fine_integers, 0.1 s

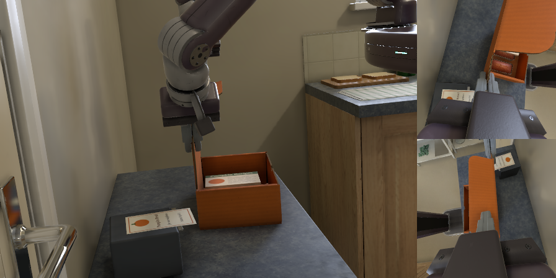R 540 -62 269, 0 59 -81, 100 0 0, 0. L 585 155 185, -1 -59 -81, -100 1 0, 6. Base. Camera 620 1054 398, -7 -97 -23, -99 9 -9
54041,-6176,26879,-18627,-18580,-6117,0,58509,15481,18498,18554,-18662,5985,636,0,0,0

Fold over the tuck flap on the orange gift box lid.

55550,-10971,28227,-18609,-18619,-5997,14,58553,15482,18547,18587,-18665,5987,0,3,0,0
